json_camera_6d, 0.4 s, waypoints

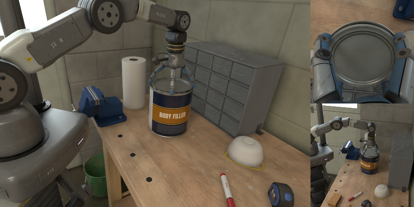R 66 -73 773, -3 88 47, 10 -46 88, 126, tips 0 -85 115, 86 0 115, 0 83 117, -82 0 117. Camera 1363, 4 -88 -46
{"arm": {"position": [0.066, -0.073, 0.773], "rotation": [-0.994, -0.077, 0.072, 0.100, -0.464, 0.880], "gripper": 0.126, "thumb": [0.000, -0.085, 0.115], "index": [0.086, 0.000, 0.115], "middle": [0.000, 0.083, 0.117], "ring": [-0.082, 0.000, 0.117]}}

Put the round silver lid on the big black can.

{"arm": {"position": [0.068, -0.072, 0.772], "rotation": [-0.994, -0.081, 0.071, 0.100, -0.463, 0.881], "gripper": 0.126, "thumb": [0.000, -0.092, 0.110], "index": [0.093, 0.000, 0.109], "middle": [0.000, 0.091, 0.111], "ring": [-0.091, 0.000, 0.111]}}
